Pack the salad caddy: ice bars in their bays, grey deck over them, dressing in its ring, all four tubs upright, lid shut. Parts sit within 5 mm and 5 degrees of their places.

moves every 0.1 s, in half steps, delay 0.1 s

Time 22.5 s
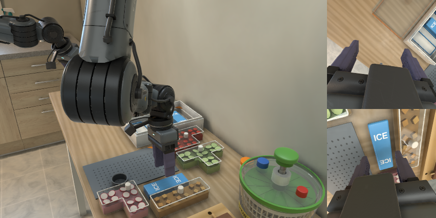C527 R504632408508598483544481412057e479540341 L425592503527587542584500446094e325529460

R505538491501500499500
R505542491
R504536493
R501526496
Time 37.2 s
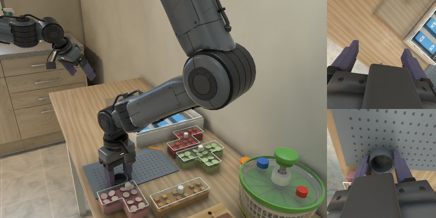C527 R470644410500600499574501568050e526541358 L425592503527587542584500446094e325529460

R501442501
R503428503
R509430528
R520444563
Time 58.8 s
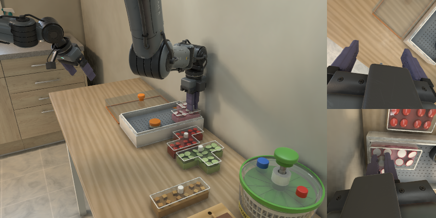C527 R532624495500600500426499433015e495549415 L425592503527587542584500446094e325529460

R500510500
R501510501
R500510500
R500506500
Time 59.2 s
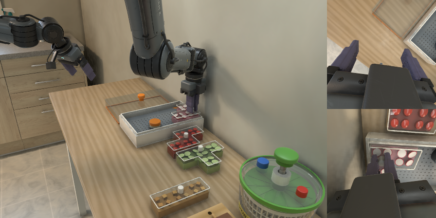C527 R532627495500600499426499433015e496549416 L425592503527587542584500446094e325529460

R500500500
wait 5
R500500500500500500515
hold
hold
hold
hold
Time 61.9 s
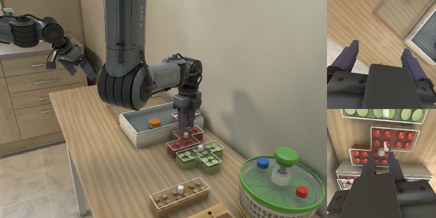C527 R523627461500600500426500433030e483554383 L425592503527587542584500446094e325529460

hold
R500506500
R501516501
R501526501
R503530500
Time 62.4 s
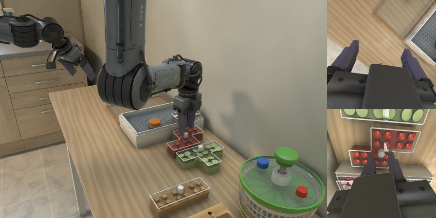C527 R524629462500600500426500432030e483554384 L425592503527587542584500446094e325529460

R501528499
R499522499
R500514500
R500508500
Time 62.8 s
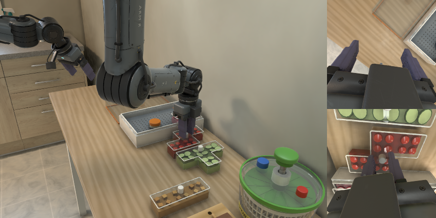C527 R524634461500600500426500432030e482554386 L425592503527587542584500446094e325529460

hold
hold
R501500499500500500470
hold
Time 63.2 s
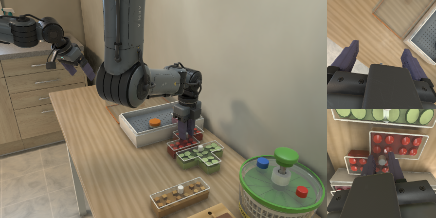C527 R524636461500600500426500432030e482554386 L425592503527587542584500446094e325529460

R500500500
hold
hold
hold
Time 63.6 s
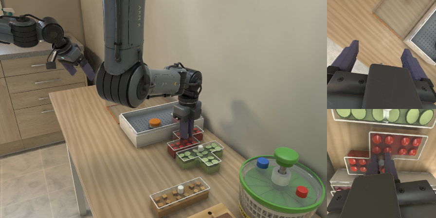C527 R524636461500600500426500432015e482554386 L425592503527587542584500446094e325529460

hold
R500486500
R500462500
R501436501
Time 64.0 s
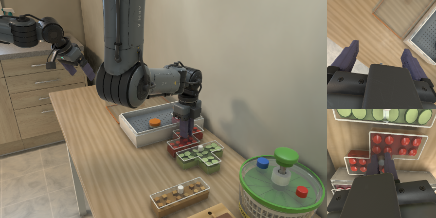C527 R524633461500600500426500433015e482554386 L425592503527587542584500446094e325529460

R501414501
R496418504500492500500
R488440513500480500500
R476462525500464500500
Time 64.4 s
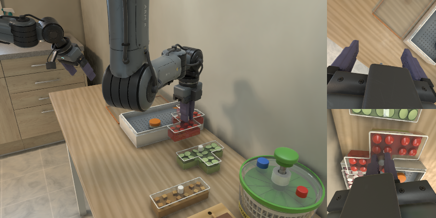C527 R522615462500600500431500427015e487554380 L425592503527587542584500446094e325529460

R467474535500450500500
R463484539500442500500
R461490540500438500500
R460492542500438500500
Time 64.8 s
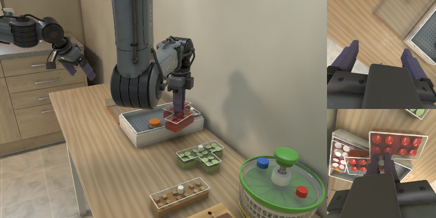C527 R514612471500600500468500405015e489554384 L425592503527587542584500446094e325529460

R460494542500440500500
R461496540499440501500
R460498539499440501500
R458500540501440501500
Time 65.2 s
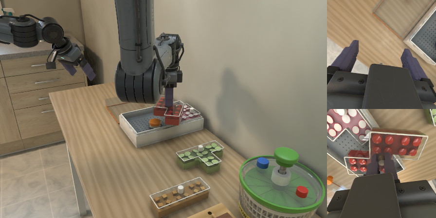C527 R507611479500600499509499400015e490555389 L425592503527587542584500446094e325529460

R461502540501438501500
R463506539500442500500
R465508536500446500500
R474514527500456500500
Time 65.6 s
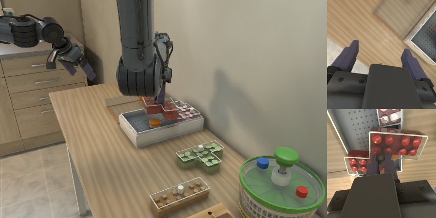C527 R498612487500600500553500415015e490554397 L425592503527587542584500446094e325529460

R483520517500474500500
R492516509501488501500
R496504504501496501500
hold
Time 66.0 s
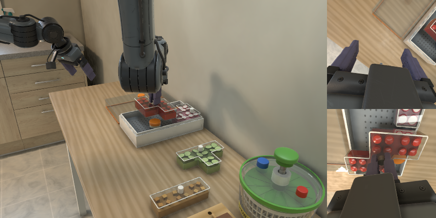C527 R494616491500600500568500426015e490553401 L425592503527587542584500446094e325529460

R500498500
hold
R500502500
R501506504499500499500
R501508504
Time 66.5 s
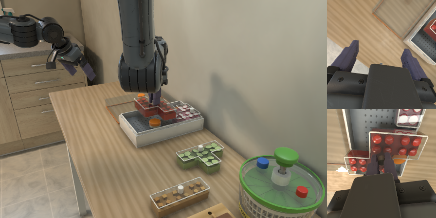C527 R494616491500600500568500426015e490553401 L425592503527587542584500446094e325529460

R501508501
R501508499
R501508501
R501510501
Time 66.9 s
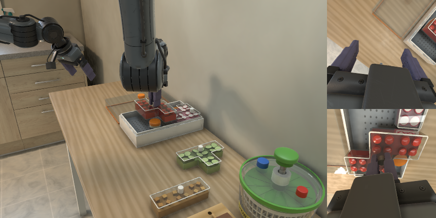C527 R495619491500600499568499426015e491553402 L425592503527587542584500446094e325529460

R500510500
R500508500
R500508500
R500508500
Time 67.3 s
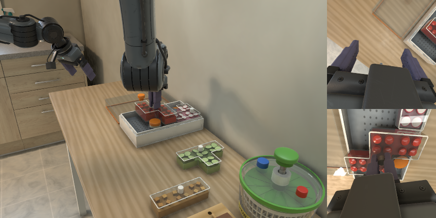C527 R495621491500600500568499426015e491553402 L425592503527587542584500446094e325529460

R500510500
R501510501
R501508501
R500508500
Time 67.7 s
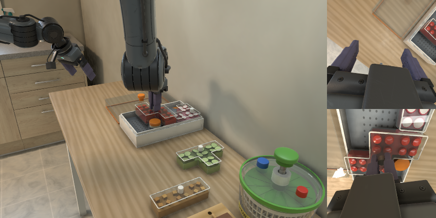C527 R495623492500600500568499426015e491553403 L425592503527587542584500446094e325529460

R499510499
R500510500
R500510500
R500508500e509498505
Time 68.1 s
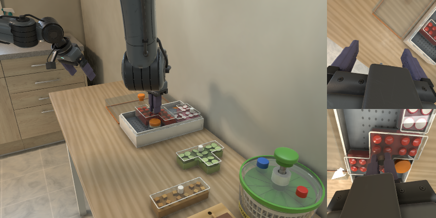C527 R495626491500600500568499426015e492553403 L425592503527587542584500446094e325529460

R500508500
R501506501
hold
hold
hold
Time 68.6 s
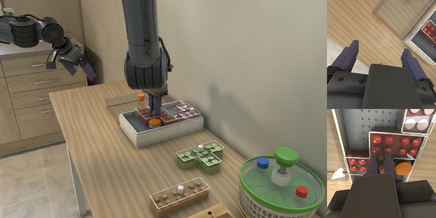C527 R495627492500600500568499426015e493553404 L425592503527587542584500446094e325529460

R499502499500500500515
hold
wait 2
R500502500
hold
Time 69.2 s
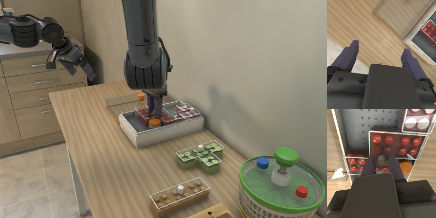C527 R494627491500600500568499426030e493553404 L425592503527587542584500446094e325529460

R501494501
R501476499
R503460489500498500500
R508460455500496500500
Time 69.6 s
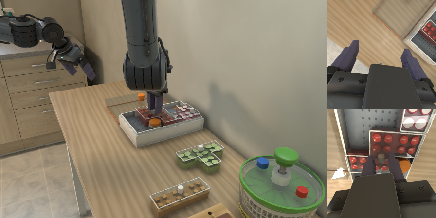C527 R495624491500600500568500427030e492553403 L425592503527587542584500446094e325529460

R515468418499494501500
R522476388499492501500
R524484374500490500500
R527492365500490500500
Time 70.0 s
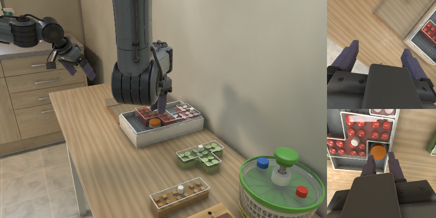C527 R499617468500600500572500431030e487554380 L425592503527587542584500446094e325529460

R527496365500490500500
R526500367499490499500
R526502367499490499500
R527506368499490501500
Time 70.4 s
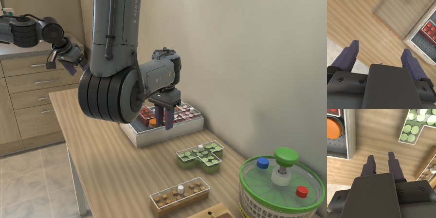C527 R505616438500600500577500437030e477547354 L425592503527587542584500446094e325529460

R526510369499490501500
R524514371500490500500
R526518369499492499500e454452447
R525526379499492499500e476460452
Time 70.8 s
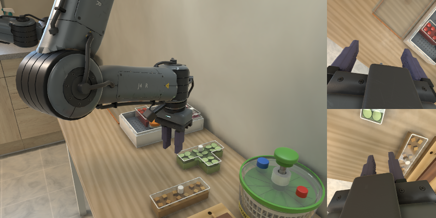C527 R510619412499600500582500442030e465539344 L425592503527587542584500446094e325529460

R522532396500492500500e496466455
R514536428500494500500e512476464
R509534462
R504520487
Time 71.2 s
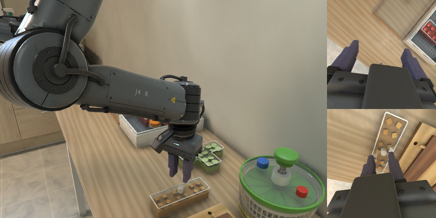C527 R514627392500600500584500447030e464531334 L425592503527587542584500446094e325529460

hold
R500500500
hold
R500502500
R500510500
R500520500
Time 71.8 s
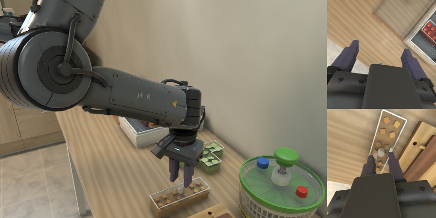C527 R514628392500600500584500446030e465531333 L425592503527587542584500446094e325529460

R500526503
R499528501
R500522500
R500516500
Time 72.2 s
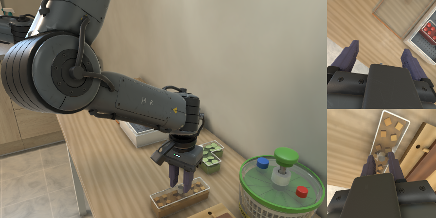C527 R514634392500600500584500446030e468532333 L425592503527587542584500446094e325529460

R501510501
R500506500
hold
hold
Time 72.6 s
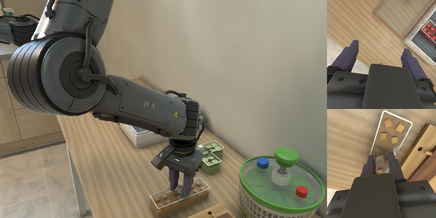C527 R514636392500600500584500446030e469532333 L425592503527587542584500446094e325529460

R499500501500500500470
hold
hold
hold
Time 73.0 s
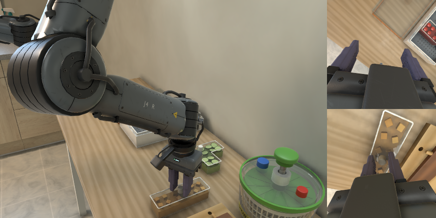C527 R514636392500600500584500446030e469532333 L425592503527587542584500446094e325529460

hold
hold
hold
R499484501
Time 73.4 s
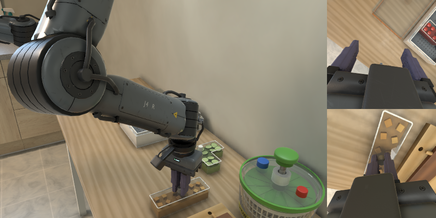C527 R514636392500600500584500446015e469532333 L425592503527587542584500446094e325529460

R499458504500502500500
R491436524500512500500
R478422554500528500500
R466428578500540500500
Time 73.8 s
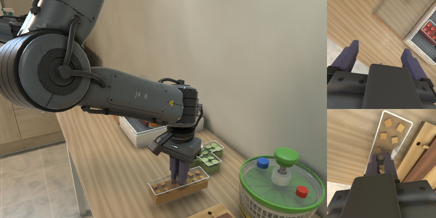C527 R512623398500600500578500438015e460532337 L425593503527587542584500446094e325529460

R461444593500546500500
R462458600500548500500
R460468603500550500500
R457476603500550500500
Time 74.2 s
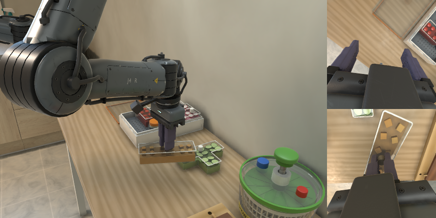C527 R504613417500600499554500416015e463535339 L425592503527587542584500446094e325529460

R455482601501550501500
R455486601501550501500
R454490603500550500500
R457492603500552500500
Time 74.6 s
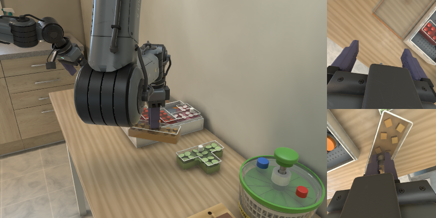C527 R494610439500600499518499402015e482545348 L425592503527587542584500446094e325529460

R455496604501552501500
R455500604501552501500
R457502603501550499500
R459508600501550499500
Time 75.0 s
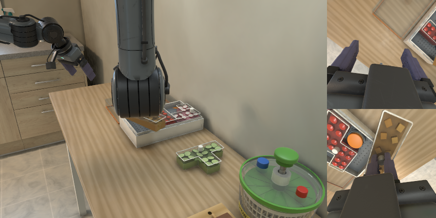C527 R483609465500600500473500404015e492554376 L425592503527587542584500446094e325529460

R459516594501546501500
R466522573501536501500
R481526546500522500500
R492520520500510500500
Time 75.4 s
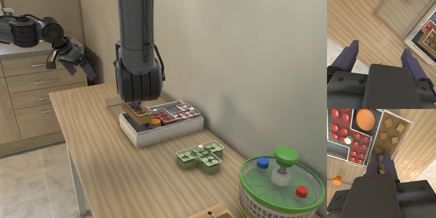C527 R476614481500600500449500414015e489555391 L425592504527587542584500446094e325529460

R497508506503504500500
hold
R501500499500500500500
hold
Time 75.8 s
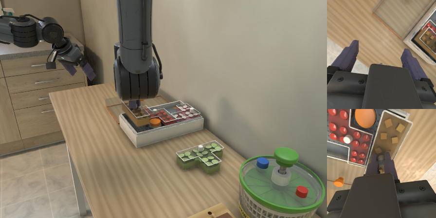C527 R476616482500600500446500416015e488554393 L425592503527587542584500446094e325529460

hold
R501500499
R503504497
R503508497
R501510499499498499500
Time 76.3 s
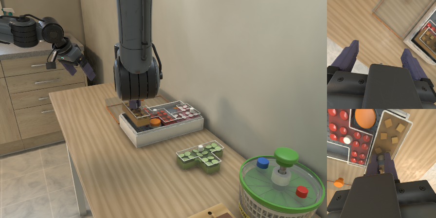C527 R476616482500600500446500416015e487554393 L425592503527587542584500446094e325529460

R500510500
R501510501500500500500
R500508500
R500508500
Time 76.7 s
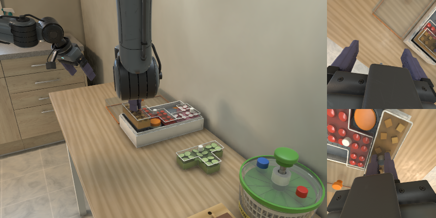C527 R477619482500600500446500416015e487554393 L425592503527587542584500446094e325529460

R499510501
R500510500
R500508500
R500510500
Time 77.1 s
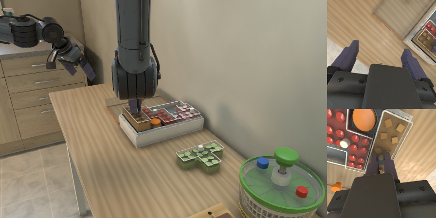C527 R476621482500600500447500415015e486554394 L425592503527587542584500446094e325529460

R500510500
R500510500
R500508500
R500508500
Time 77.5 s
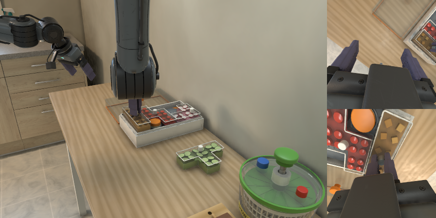C527 R476624482500600500447500415015e485554394 L425592503527587542584500446094e325529460

R500510500
R500510500
R500510500
R500510500
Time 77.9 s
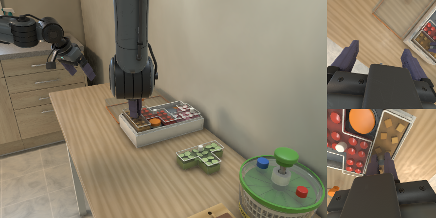C527 R476626482500600500447500415015e485554394 L425592503527587542584500446094e325529460

R500506500
R500502500
hold
hold
R500502500500500500515
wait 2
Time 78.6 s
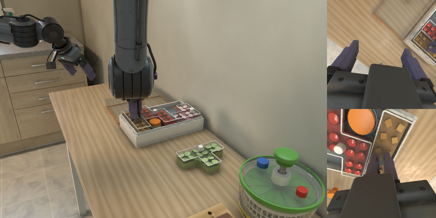C527 R476627482500600500447500415015e484554394 L425592503527587542584500446094e325529460

hold
hold
hold
R500494500
